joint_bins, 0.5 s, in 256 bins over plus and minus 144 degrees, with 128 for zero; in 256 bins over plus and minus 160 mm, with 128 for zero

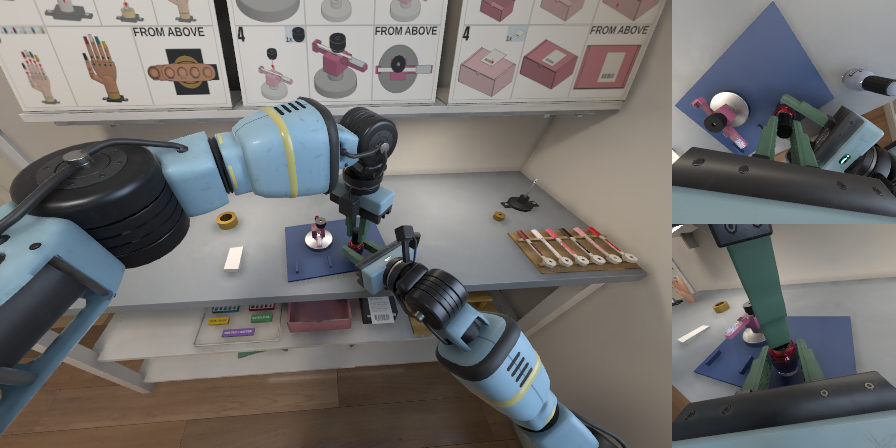R joints 52 21 -34 119 -164 48 15, 576 -54 812, 79 53 -30, 56 -83 0, 34. L joints 130 -3 -94 61 -83 90 22, 572 -55 859, -1 1 -100, -66 -75 0, 19. Torso joints 304. Base. Head -1 43. Camera 228 -2 1210, 73 -2 -68, -3 -100 0

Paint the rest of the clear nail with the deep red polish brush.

128 128 128 128 128 128 128 45 128 128 128 127 129 129 138 18 128 128 128 128 128 128
